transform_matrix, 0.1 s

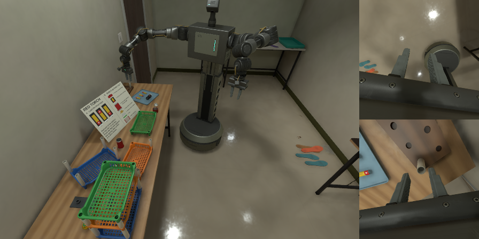R 454 -660 113, 2 1 -100, -2 -100 -1, 36. L 578 412 336, 0 1 -100, -13 -99 -1, 36. Base. Camera 1580 581 943, -66 -38 -65, -50 86 1
right matrix: 1.000 -0.018 0.017 0.454 -0.018 -1.000 0.006 -0.660 0.017 -0.006 -1.000 0.113; gripper: 0.036
left matrix: 0.992 -0.126 0.000 0.578 -0.126 -0.992 0.007 0.412 -0.001 -0.007 -1.000 0.336; gripper: 0.036
base: 0.000 0.000 0.000

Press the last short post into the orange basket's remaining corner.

right matrix: 1.000 -0.015 -0.001 0.452 -0.015 -1.000 0.002 -0.664 -0.001 -0.002 -1.000 0.104
left matrix: 0.992 -0.126 0.000 0.578 -0.126 -0.992 0.007 0.413 -0.001 -0.006 -1.000 0.336
base: 0.000 0.000 0.001
